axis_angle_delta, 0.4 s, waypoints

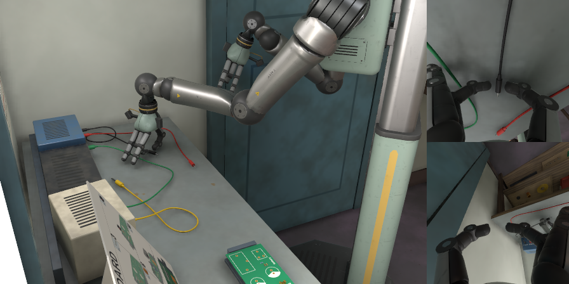R 481 -151 178, 40 8 -91, -32 94 -6, 24, tips 0 -22 129, 23 103 129, 0 20 131, -23 102 129. L 628 167 8, 0 3 -100, -23 -97 -3, 21, tips 0 20 129, 23 -99 132, 0 -18 130, -23 -103 129. Base. Camera -38 1271 691, 33 -83 -45, -93 -37 0

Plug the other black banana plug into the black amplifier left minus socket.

right position: 0.0 0.0 0.0; gripper: 2.4; thumb: 0.0 0.0 0.0; index: 0.0 0.0 0.0; middle: 0.0 0.1 0.0; ring: 0.0 0.0 0.0
left position: 0.0 0.0 -0.9; gripper: 2.1; thumb: 0.0 0.0 0.1; index: 0.0 -0.4 -0.4; middle: 0.0 0.0 0.0; ring: 0.0 0.0 0.0
base: 0.0 0.0 0.0
